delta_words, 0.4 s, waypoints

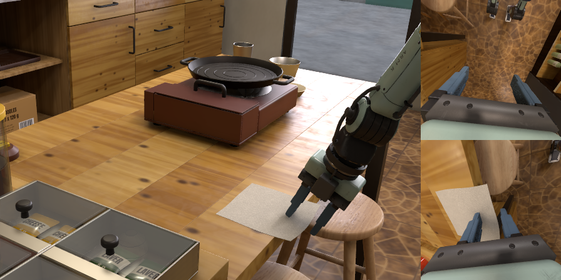R 193 496 833, -33 92 20, 79 39 -48, 43. L 366 289 504, 0 100 0, 86 0 -51, 94. Camera 1250, 2 39 92, 100 -5 0

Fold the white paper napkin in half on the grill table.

R left 5 down 10 away 2 tipaway 13 tipleft 22 close 5 L right 0
